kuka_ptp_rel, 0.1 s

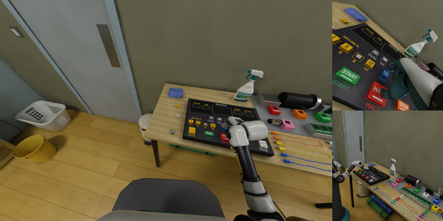R joints 1 24 118 12 -77 20, 449 -334 78, 8 -1 -100, 98 -17 8, 35, tips 13 13 123, 15 82 125, 6 44 74, -10 40 66, -21 39 60. Torso joints 399. Base. Camera 69 4 650, 67 4 -74, 5 -100 0

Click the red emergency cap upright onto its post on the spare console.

PTP_REL {A1 0.17, A2 0.38, A3 0.74, A4 0.28, A5 -0.84, A6 0.30}
GRIP(28.4)
SET_thumb({thumb_x 0.0, thumb_y 2.5, thumb_z 0.0})
SET_index({index_x 0.0, index_y -2.6, index_z 0.0})
